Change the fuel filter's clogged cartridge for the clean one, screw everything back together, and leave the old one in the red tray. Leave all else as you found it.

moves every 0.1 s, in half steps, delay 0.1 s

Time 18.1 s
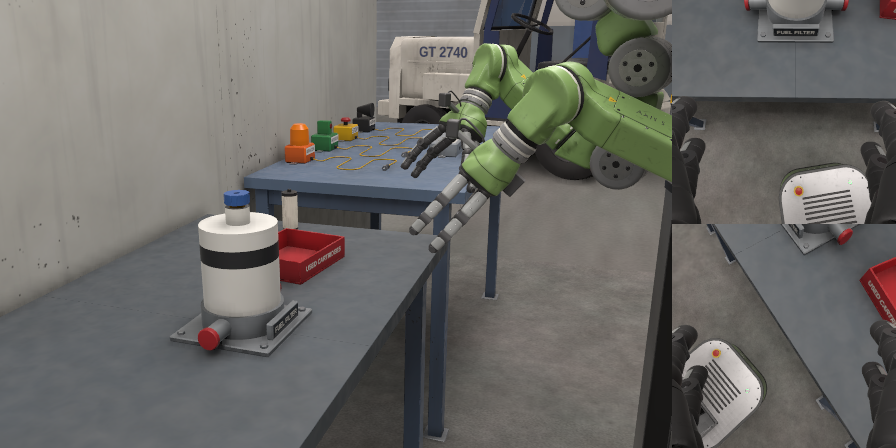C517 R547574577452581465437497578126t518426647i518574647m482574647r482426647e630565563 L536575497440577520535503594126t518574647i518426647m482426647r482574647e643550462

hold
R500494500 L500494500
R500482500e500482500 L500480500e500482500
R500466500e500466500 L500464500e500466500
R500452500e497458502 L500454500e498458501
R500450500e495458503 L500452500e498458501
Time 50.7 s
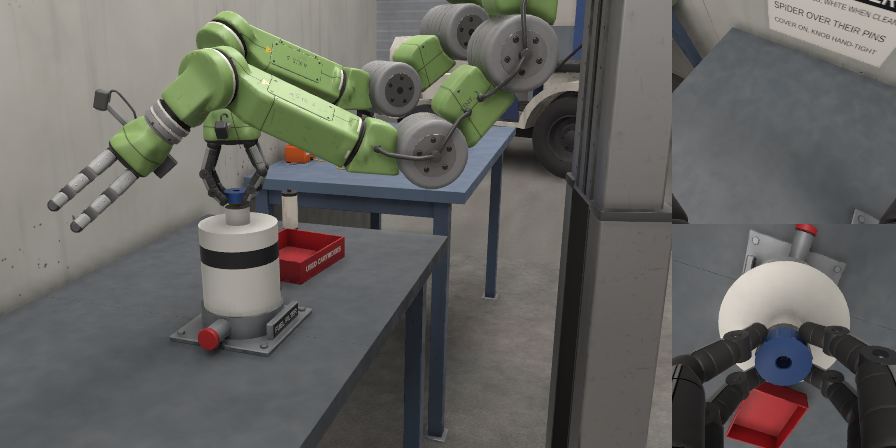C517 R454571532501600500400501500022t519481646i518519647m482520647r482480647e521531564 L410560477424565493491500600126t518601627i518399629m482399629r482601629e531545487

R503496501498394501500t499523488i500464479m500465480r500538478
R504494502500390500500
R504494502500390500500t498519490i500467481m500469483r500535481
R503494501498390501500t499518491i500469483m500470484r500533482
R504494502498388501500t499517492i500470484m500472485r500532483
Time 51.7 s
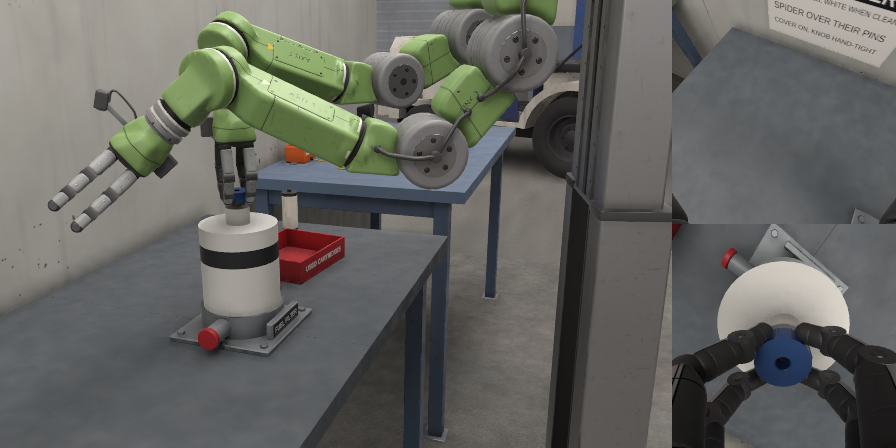C517 R455572532500600500541500409015t519485644i518516645m482516645r482482646e523526564 L410560477424565493491500600126t518601627i518399629m482399629r482601629e531545487

R501496502500390500500t499516493
R501496502500390500500i500473486
R501496502498390501500t498515493m500475488r500529486
R501496502498390501500
R502496499500390500500i501474487r501528486
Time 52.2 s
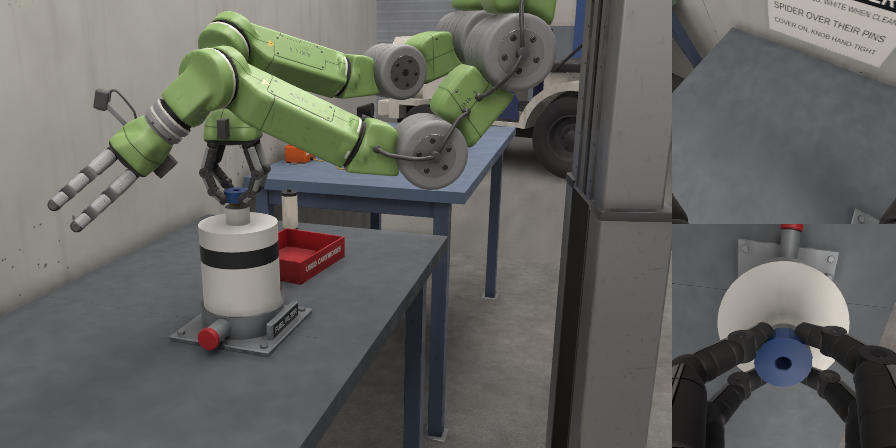C517 R455572532500600500599500489015t520485645i518516645m482516645r482482646e524523565 L410560477424565493491500600126t518601627i518399629m482399629r482601629e530545487

R502496499500390500500
R502496499500390500500
R502496499500390500500
R503496501498390501500
R503496501498390501500
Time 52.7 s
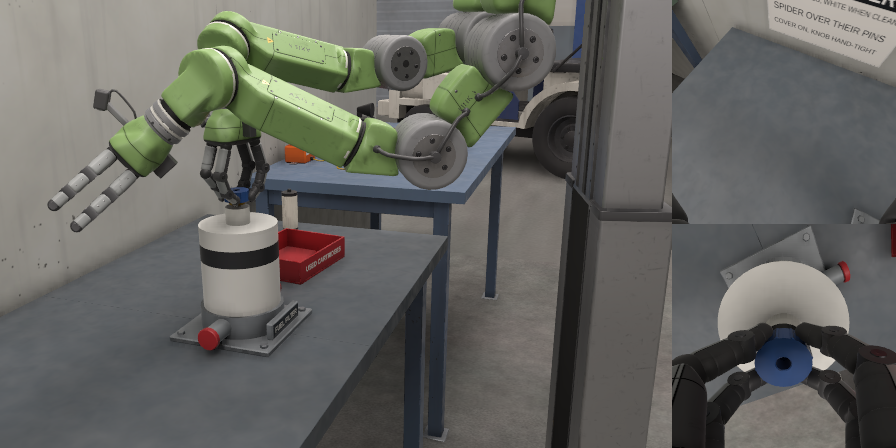C517 R454572532500600500559500581015t519485645i518516646m482517645r482483646e524519565 L410560477424565493491500600126t518601627i518399629m482399629r482601629e530545487

R503496501500390500500
R503496501500390500500
R503496501498390501500
R504496500498398501500e500476500 Le497502499
R504496500500436500500
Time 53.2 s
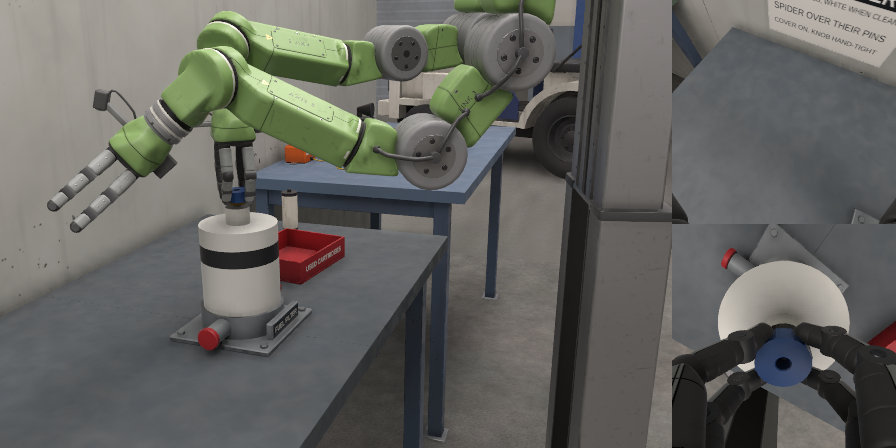C517 R454571532500600500460500592015t519485645i518516645m482517645r482482646e524515565 L410560477424565493491500600126t518601627i518399629m482399629r482601629e530545487

hold
R503496501500496500500
hold
hold
R503496501498504501500t499511496i501480491m501481492r501522491
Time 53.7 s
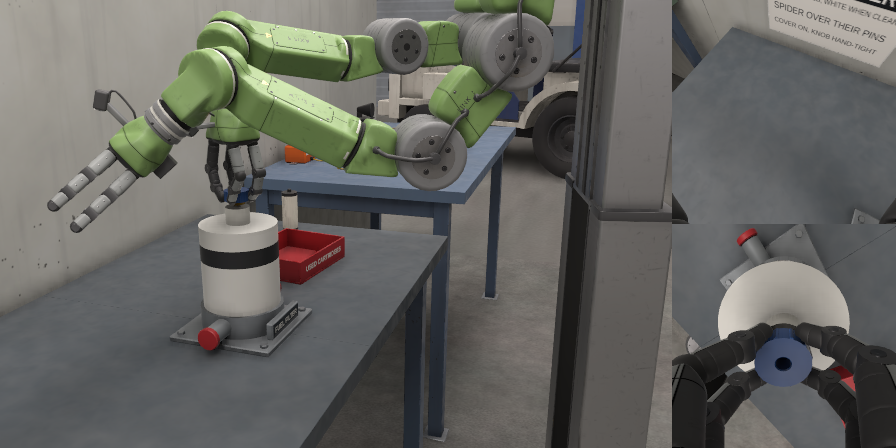C517 R454571532501600500435500576015t519485645i518516645m482517645r482482646e524512565 L410560477424565493491500600126t518601627i518399629m482399629r482601629e530546487

Rt500504499i500493498m500493498r500508498
R503496501500504500500t500499500i500501500m500501500r500499500
R503496501500506500500i500501500r500499500
R503498501500512500500t500499499i500501499m500501499r500498499
R503498501500522500500t500498499i500501499m500501499
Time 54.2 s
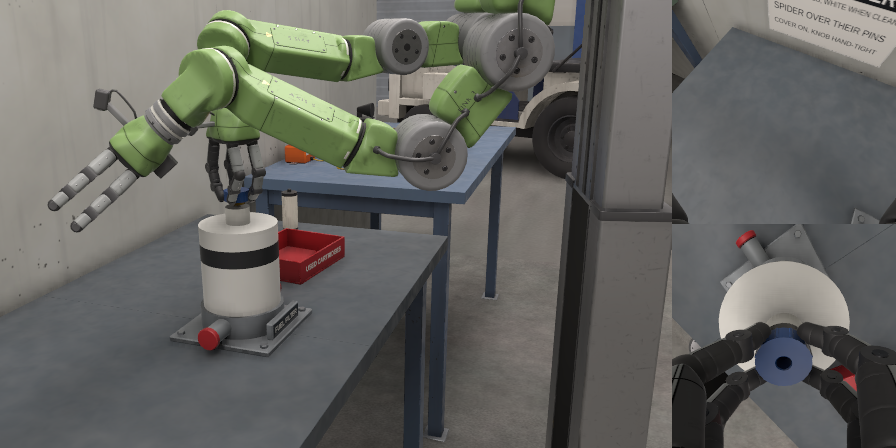C517 R454571532500600500438501579020t520483645i518518646m482519646r482480646e524512565 L410560477424565493491500600126t518601627i518399629m482399629r482601629e530546487

R504498502500556500500t500494500i500506500m500505500r500495500
R504498502500590500500t499490501i500512500m500509500r500490500
R504498502500606500500t499491502i500510501m500509501r500492501
R502500503500608500500i500506501m500505501
R504500502500608500500t500497501i500501501
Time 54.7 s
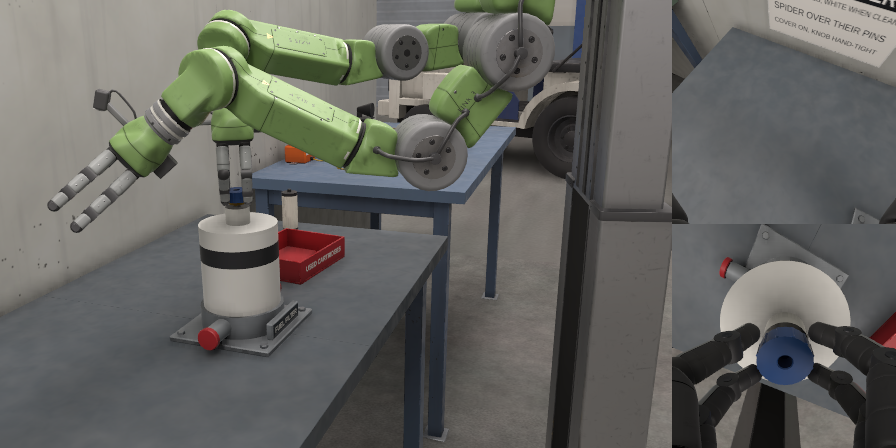C517 R454571532500600499495501600039t519473646i518528646m482528646r482472646e524515565 L410560477424565493491500600126t518601627i518399629m482399629r482601629e530546487

R503498501500608500500
R503498501500608500500t500499500
R502498503500608500500
R502498503502608499500
R503498501500608500500
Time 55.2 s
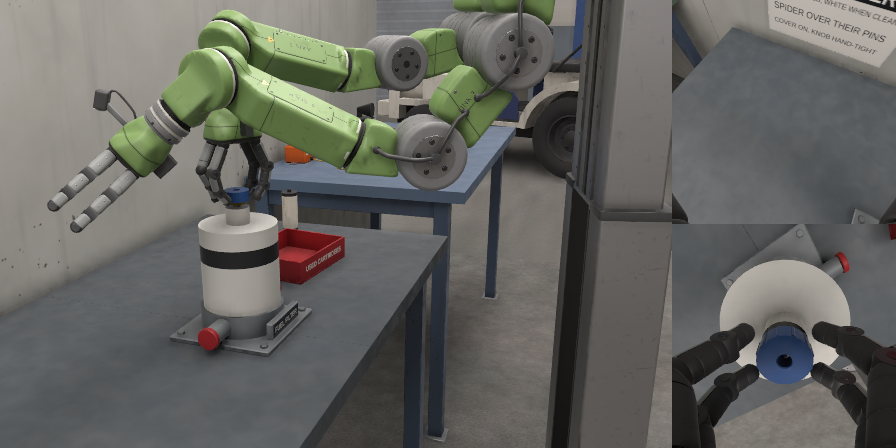C517 R454571532500600499583501556043t519471647i518529647m482530647r482471647e524520565 L410560477424565493491500600126t518601627i518399629m482399629r482601629e530546487

R503498501500608500500
R504500502500608500500
R502498503500608500500
R501498502500608500500
R501498502500608500500
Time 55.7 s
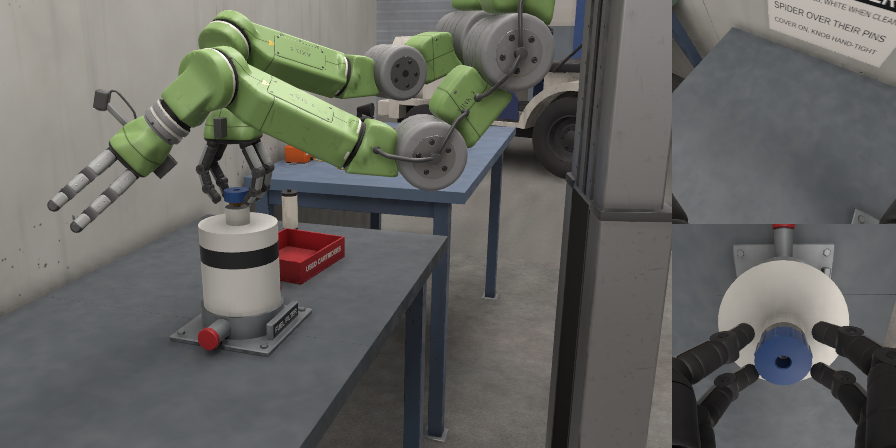C517 R455571532500600500591500458043t519471647i518529647m482530647r482471647e524524565 L410560477424565493491500600126t518601627i518399629m482399629r482601629e530546487

R503500501500608500500
R503498501500608500500
R504498502500608500500
R502498503500608500500
R502498503500608500500
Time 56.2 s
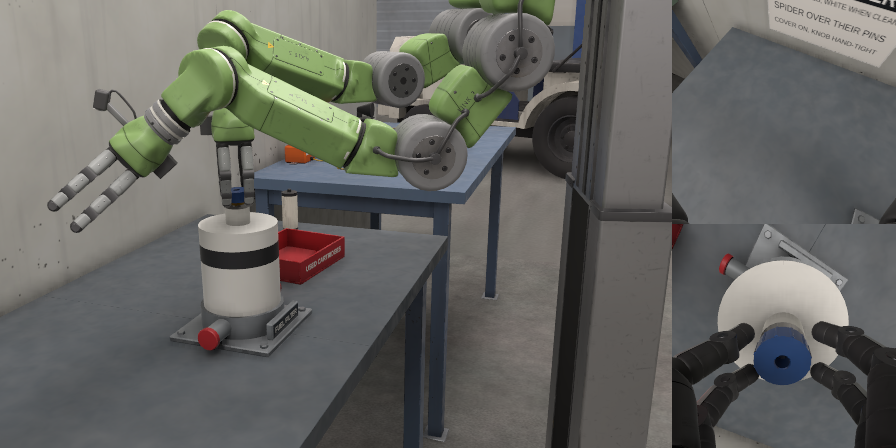C517 R454571532500600500511500401043t519471647i518529647m482530647r482471647e523527564 L410560477424565493491500600126t518601627i518399629m482399629r482601629e530546487

R501498502500608500500
R503498501500608500500
R504498502500608500500
R504498502500608500500
R502498503500608500500
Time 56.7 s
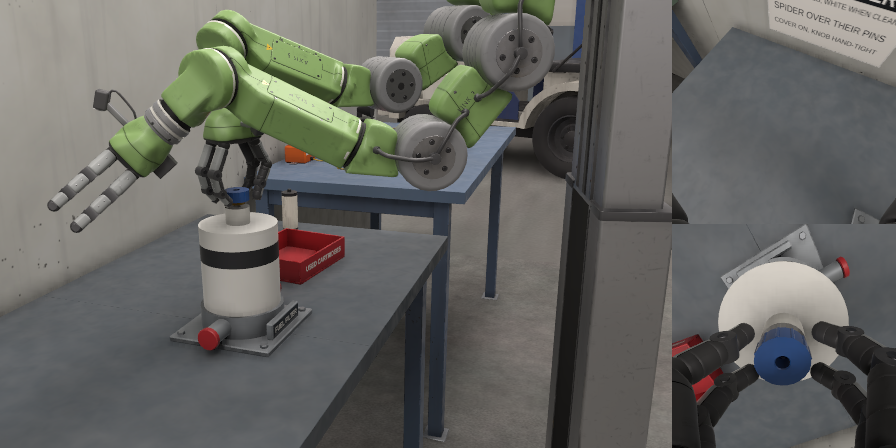C517 R454571532501600500421501439043t519471647i518529647m482530647r482471647e522529564 L410560477424565493491500600126t518601627i518399629m482399629r482601629e530546487

R503498501498600501500
R504498502500564500500
R504498502500522500500
hold
hold
